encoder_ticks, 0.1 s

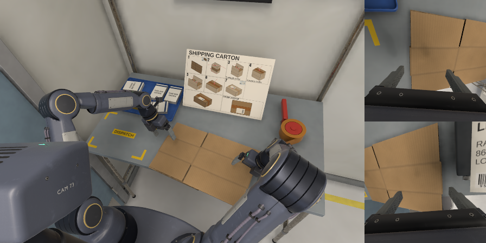R joints 11 27 -11 108 11 43 -18, 430 -267 951, 7 37 -93, -18 -91 -37, 110. L joints 8 44 15 90 -14 51 2, 506 120 945, -6 -33 -94, -18 -92 34, 99. Torso joints 570. Base. Camera -8 -233 1832, 55 27 -79, 31 -94 -10
2169,2351,1920,3277,2179,2537,1839,110,2138,2552,2219,3074,1891,2628,2071,99,570,0,0,2048

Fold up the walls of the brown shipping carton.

2180,2381,1928,3273,2186,2514,1824,110,2137,2572,2211,3084,1886,2598,2077,99,570,0,0,2048
